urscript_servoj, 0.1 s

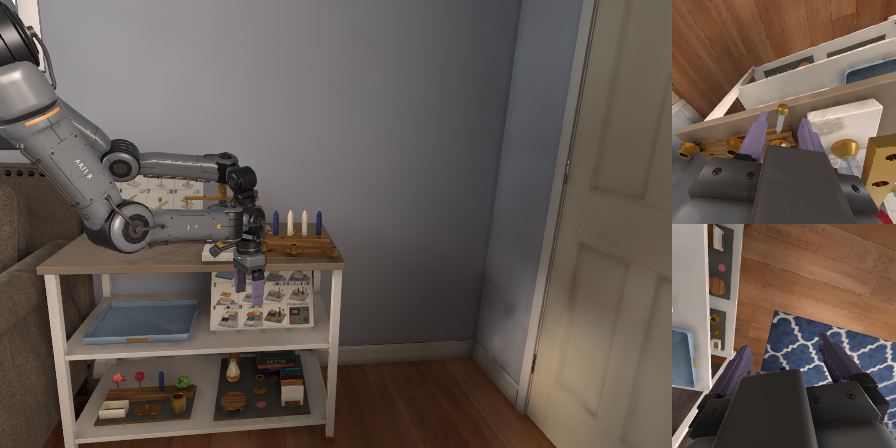R joints 25 -10 -21 60 -2 -86 25, 534 -33 739, 0 0 -100, 0 -100 0, 94. L joints 44 6 -23 50 -62 -76 -68, 629 167 818, 16 11 -98, -57 82 0, 44. Torso joints 450. Base. Camera 51 -1058 1225, 58 78 -24, 81 -59 5
servoj([0.4307, -0.1744, -0.3658, 1.0404, -0.0323, -1.5028, 0.4359]) # right
rq_move(0) # right
servoj([0.7753, 0.1122, -0.4096, 0.8785, -1.0836, -1.3266, -1.1922]) # left
rq_move(135) # left
set_torso([0.450])
set_base([0.000, 0.000, 0.0000])

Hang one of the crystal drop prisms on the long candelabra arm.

servoj([0.4310, -0.1743, -0.3656, 1.0392, -0.0324, -1.5020, 0.4358]) # right
servoj([0.7891, 0.1264, -0.5177, 0.8016, -0.9527, -1.2248, -1.2599]) # left
set_base([0.000, 0.000, -0.0001])
